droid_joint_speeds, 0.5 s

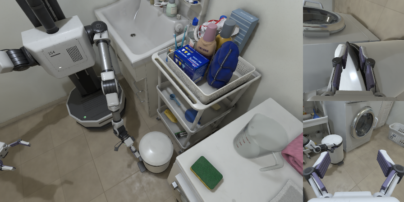R joints 140 51 104 65 -44 28, 602 -345 788, 61 75 -25, 79 -61 10, 96. L joints 70 -16 44 -145 -43 76, 748 105 384, 89 13 -45, -42 -19 -89, 26. Torso joints 390. Camera 1046 100 1473, -49 24 -84, 50 87 -4

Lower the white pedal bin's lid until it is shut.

[0.00, 0.00, 0.00, 0.00, 0.00, 0.00, 0.00, -0.27, 0.00, -0.47, 0.22, 0.10, -0.45, 0.74, 0.000]
